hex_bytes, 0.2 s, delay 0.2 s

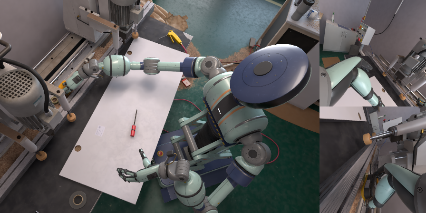R -385 1173 705, -64 74 20, -44 -14 -89, 61, tips 15 11 125, 23 88 127, 6 87 125, -10 43 56. L 2 944 235, -60 50 62, 70 -4 71, 96, tips 15 12 123, 21 -106 124, 4 -106 125, -13 -107 122. Camera 1238, 11 88 46, 99 -13 0

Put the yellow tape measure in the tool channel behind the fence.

85B7E688B8008008008538128017FF80C8197FA800800800800800800800800800800800800000800800800800800800800800800800800800
